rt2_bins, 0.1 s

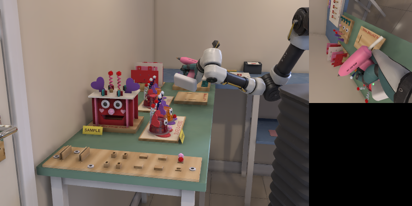R 398 -534 165, 70 -71 -9, -52 -41 -75, 0, tips 17 32 119, 20 32 100, 5 34 102, -9 25 75, -21 34 78. Base. Camera 757 947 434, -14 -95 -27, -99 15 0

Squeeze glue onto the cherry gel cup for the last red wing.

0 119 106 119 95 153 138 255 128 128 128 128 128 128 128 128 128 128 128 128 128 128 128 128 128 128
